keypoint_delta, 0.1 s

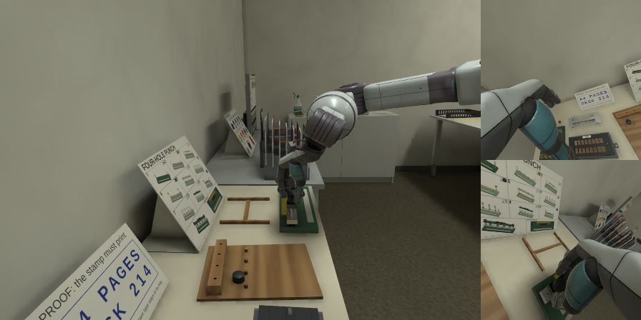R 143 357 874, -1 100 0, -40 0 92, 38, tips 22 28 153, 33 87 154, 9 87 154. L 110 -110 402, 0 100 0, 98 0 20, 119, tips 22 14 152, 30 -130 154, 6 -130 154. Camera 479, -1 26 96, 100 4 0

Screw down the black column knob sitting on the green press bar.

R500501500508500511491500490t499502501i500500500m500500500 L500500500
